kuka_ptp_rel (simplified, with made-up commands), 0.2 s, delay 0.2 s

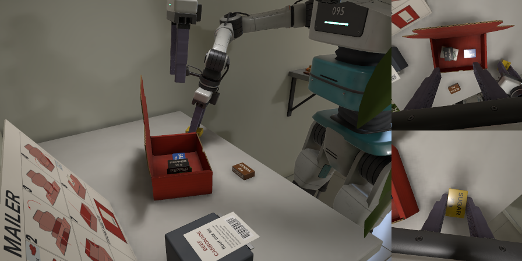R joints 82 25 -100 89 -115 78 -81, 540 -140 839, 26 -15 -95, -50 -87 0, 38. L joints 107 1 -96 36 -79 96 -145, 623 67 1095, 10 0 -100, 0 -100 0, 68. Torso joints 383. Base. Camera 725 725 1256, -19 -88 -43, -97 22 -2

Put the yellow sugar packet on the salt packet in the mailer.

R: PTP_REL {A1 3.06, A2 1.17, A3 1.32, A4 7.29, A5 2.53, A6 0.41, A7 -7.54}
R: GRIP(35.5)
